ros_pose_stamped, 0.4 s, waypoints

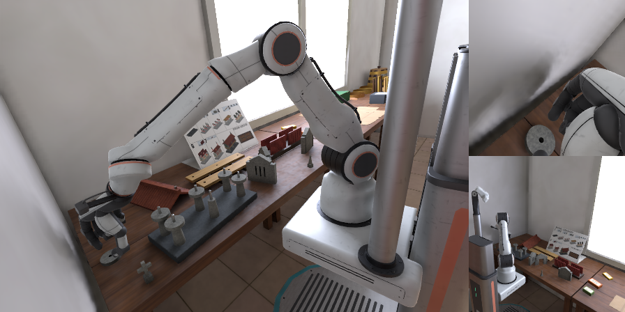R 513 542 826, -3 13 -99, 96 26 1, 32, tips 22 29 159, 22 103 160, 9 62 105, -14 57 93, -31 55 85. Base. Camera -101 631 1255, 64 -67 -38, -75 -65 -13
pose: {position: {x: 0.5133, y: 0.5424, z: 0.8264}, orientation: {x: -0.605, y: -0.793, z: -0.045, w: 0.051}}
gripper: {position: 0.0319}
thumb: {thumb_x: 0.0223, thumb_y: 0.0294, thumb_z: 0.1587}
index: {index_x: 0.0224, index_y: 0.1032, index_z: 0.1601}
middle: {middle_x: 0.0091, middle_y: 0.0621, middle_z: 0.1050}
ring: {ring_x: -0.0141, ring_y: 0.0574, ring_z: 0.0933}
little: {little_x: -0.0307, little_y: 0.0554, little_z: 0.0845}
base: {forward: 0.0000, left: 0.0000, turn_left: 0.000}

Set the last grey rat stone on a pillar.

pose: {position: {x: 0.5132, y: 0.5430, z: 0.8013}, orientation: {x: -0.608, y: -0.791, z: -0.049, w: 0.050}}
thumb: {thumb_x: 0.0224, thumb_y: 0.0294, thumb_z: 0.1587}
index: {index_x: 0.0221, index_y: 0.1037, index_z: 0.1605}
middle: {middle_x: 0.0091, middle_y: 0.0621, middle_z: 0.1055}
ring: {ring_x: -0.0139, ring_y: 0.0573, ring_z: 0.0938}
little: {little_x: -0.0303, little_y: 0.0554, little_z: 0.0847}
base: {forward: -0.0002, left: 0.0002, turn_left: 0.000}
